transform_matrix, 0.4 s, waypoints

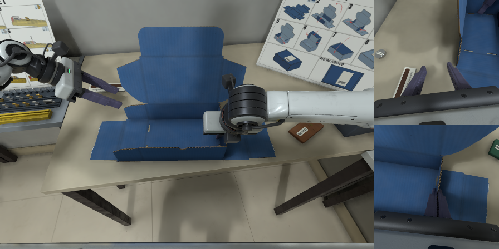R 453 -103 819, 37 0 -93, 1 -100 0, 3. L 580 239 855, 24 -62 -74, -93 -36 0, 61. Base. Head 0 54. Camera 143 0 1298, 59 0 -81, 0 -100 0
right matrix: 0.928 0.007 0.373 0.453 0.007 -1.000 0.003 -0.103 0.373 0.000 -0.928 0.819; gripper: 0.003
left matrix: 0.264 -0.935 0.239 0.580 -0.696 -0.356 -0.624 0.239 0.668 -0.001 -0.744 0.855; gripper: 0.061
base: 0.000 0.000 0.000
head: -0.001 0.941

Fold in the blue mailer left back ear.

right matrix: 0.932 0.007 0.362 0.452 0.007 -1.000 0.001 -0.104 0.362 0.002 -0.932 0.816; gripper: 0.000
left matrix: 0.231 -0.943 0.238 0.570 -0.653 -0.332 -0.681 0.200 0.721 0.001 -0.693 0.852
